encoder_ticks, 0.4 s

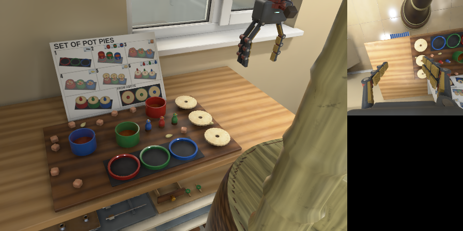R joints 22 14 22 102 -1 42 -22, 518 -201 315, -1 -1 -100, 0 100 -1, 104. Torso joints 432. Base. Camera -113 337 651, 74 -31 -59, -34 -94 6
2301,2208,2297,3214,2040,2522,1801,104,432,0,0,2048

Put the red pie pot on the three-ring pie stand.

2181,2293,2313,3148,2044,2482,1919,104,432,0,0,2048
